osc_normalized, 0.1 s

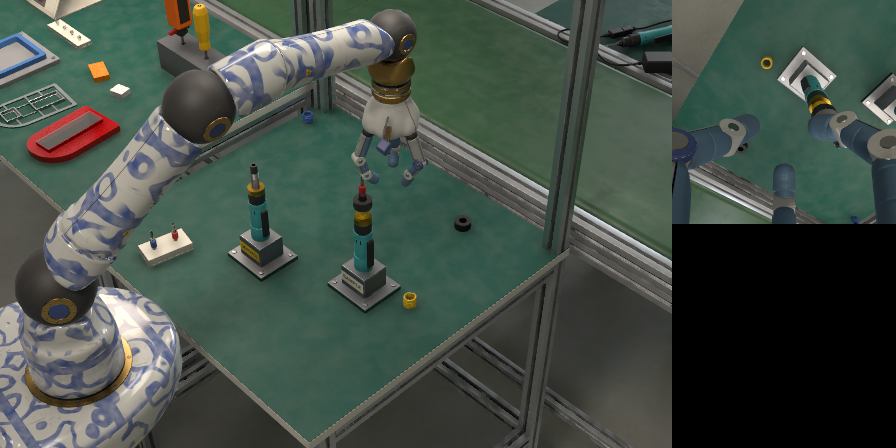R 608 -76 1039, 0 0 -100, -23 97 0, 42, tips 0 -29 147, 25 14 146, -25 15 147. Base. Camera -258 -1103 2097, 45 61 -66, 79 -61 -3

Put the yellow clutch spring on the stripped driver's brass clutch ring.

[0.027, -0.059, -0.128, 0.003, -0.002, -0.007, 0.42, 0.000, 0.000, 0.000, 0.000, 0.000, 0.000, 0.000, 0.000, 0.000, 0.000, 0.000, 0.000]
